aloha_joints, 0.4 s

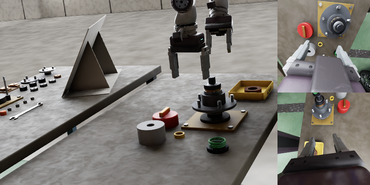R joints 5 23 40 99 63 45 25, 388 -77 190, -4 64 -77, 100 5 0, 60. L joints 3 24 32 96 1 27 -110, 432 209 175, 0 -1 -100, -96 26 0, 94. Torso joints 778. Base. Camera 115 1550 520, 33 -90 -27, -94 -31 -12
[0.059, 0.424, 0.565, 1.684, 0.018, 0.466, -1.912, 0.99, 0.093, 0.402, 0.698, 1.732, 1.101, 0.793, 0.439, 0.63, 0.778, 0.000, 0.000, 0.000]

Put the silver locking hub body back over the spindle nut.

[0.159, 0.598, 0.494, 1.481, 0.005, 0.557, -1.205, 1.00, 0.093, 0.401, 0.698, 1.733, 1.101, 0.793, 0.439, 0.63, 0.779, 0.000, 0.000, 0.000]
